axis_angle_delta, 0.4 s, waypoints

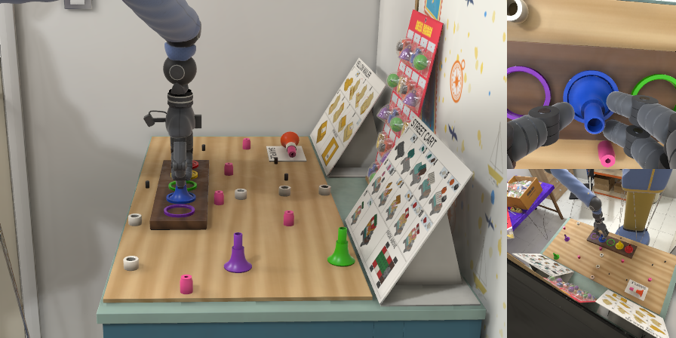R 620 -274 95, 0 5 -100, 22 97 5, 29, tips 0 -28 176, 15 24 178, -15 23 178. Base. Camera 316 -2031 695, 25 92 -31, 96 -26 1

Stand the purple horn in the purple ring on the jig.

position: 0.7 -4.2 4.5; gripper: 4.1; thumb: 0.0 -0.4 0.0; index: 0.0 0.7 0.0; middle: 0.0 0.9 0.0
base: 0.0 0.0 0.0
